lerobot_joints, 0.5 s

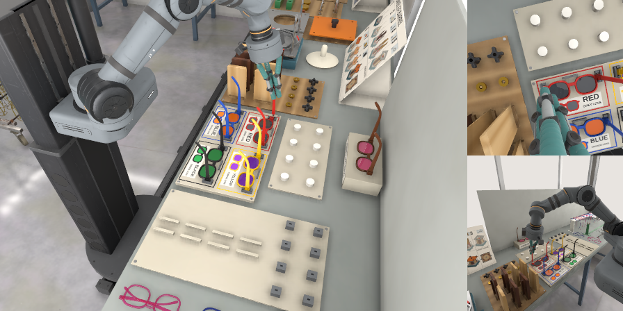R joints 44 -97 44 71 -34 66 13, 527 251 115, 28 0 -96, 47 -87 14, 5. Torso joints 731. Camera 657 -666 768, -20 67 -72, 96 28 0
{"j1.pos": 43.7, "j2.pos": -96.8, "j3.pos": 43.8, "j4.pos": 71.2, "j5.pos": -33.8, "j6.pos": 65.8, "j7.pos": 13.4, "grip.pos": 4, "t1.pos": 730.8}

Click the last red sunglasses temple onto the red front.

{"j1.pos": 43.5, "j2.pos": -95.9, "j3.pos": 44.6, "j4.pos": 71.0, "j5.pos": -31.8, "j6.pos": 65.6, "j7.pos": 12.9, "grip.pos": 0, "t1.pos": 730.8}
